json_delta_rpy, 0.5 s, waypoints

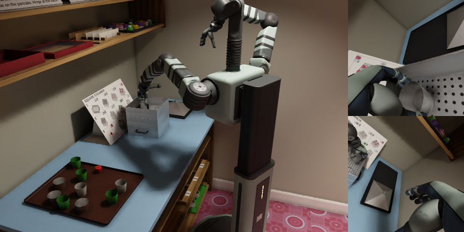R 401 -204 517, -1 0 -100, 100 0 -1, 81, tips 13 -10 103, 18 89 104, 3 90 105, -11 90 102. L 688 64 165, 1 0 -100, -96 27 -1, 52, tips 12 -6 105, 20 -71 105, 5 -71 105, -9 -34 54. Base. Camera -771 1059 863, 69 -59 -42, -66 -75 -3

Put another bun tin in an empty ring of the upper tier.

{"right": {"position": {"x": 0.1, "y": 0.0, "z": 0.0}, "rotation": {"roll": -0.1, "pitch": 0.0, "yaw": 0.0}}, "left": {"position": {"x": 0.7, "y": -0.1, "z": 18.6}, "grip": 0.78, "thumb": {"thumb_x": 0.0, "thumb_y": 4.5, "thumb_z": 0.0}, "index": {"index_x": 0.0, "index_y": -6.8, "index_z": 0.0}, "middle": {"middle_x": 0.0, "middle_y": -5.8, "middle_z": 0.0}, "ring": {"ring_x": 0.0, "ring_y": 0.0, "ring_z": 1.0}}, "base": {"forward": -0.2, "left": 0.0, "turn_left": 0.0}}
